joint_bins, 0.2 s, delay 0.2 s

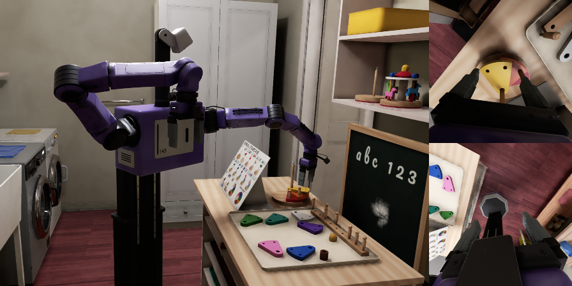R joints 151 47 61 114 -10 -115 95, 386 -175 1259, 0 0 -100, 0 -100 0, 94. L joints 102 38 -57 62 74 -72 116, 291 745 918, -9 0 -100, 5 -100 0, 89. Torso joints 831. Base. Camera 1264 -973 1505, -67 71 -21, 72 69 3

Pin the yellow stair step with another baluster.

128 128 128 128 128 128 128 255 137 119 126 142 128 132 111 87 128 128 128 128
